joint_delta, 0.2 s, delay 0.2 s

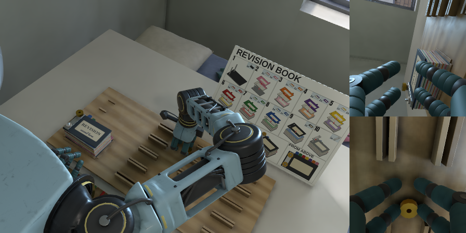R joints 96 33 -124 84 99 -61 47, 516 -186 25, 0 -1 -100, 100 2 0, 13, tips 19 -14 130, 19 15 130, -19 19 131, -19 -16 131. L joints 10 32 -104 127 -82 -98 97, 266 44 105, 99 -7 -10, -11 -17 -98, 17, tips 19 17 131, 19 -16 131, -19 -16 131, -19 16 131. Torso joints 672. Base. Camera -67 -373 897, 60 24 -77, 47 -88 9

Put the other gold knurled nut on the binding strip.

R537505525549503459420502t500499501i500501501m500494500r500501500 L500500500500500500500501t500500500i500500500m500500500r500500500 B500500500
